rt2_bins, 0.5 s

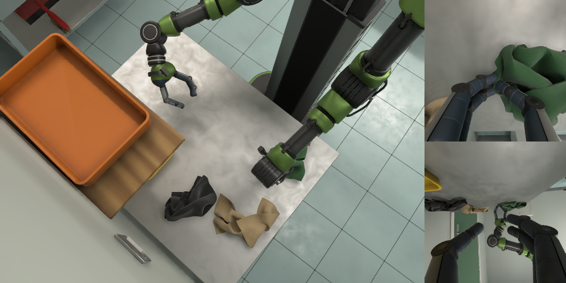R 412 -192 963, 0 88 -47, -100 0 0, 40, tips 0 -29 145, 12 28 147, -12 28 147. L 388 188 838, 2 0 -100, -99 14 -2, 0, tips 0 9 144, 12 -5 146, -12 -3 146. Base. Camera 729 210 2141, -21 -19 -96, -66 75 0

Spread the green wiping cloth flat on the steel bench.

0 128 128 128 128 128 128 174 128 128 128 128 128 128 128 128 128 123 123 171 122 99 160 255 128 128 128 128 128 128 128 128 128 128 128 128
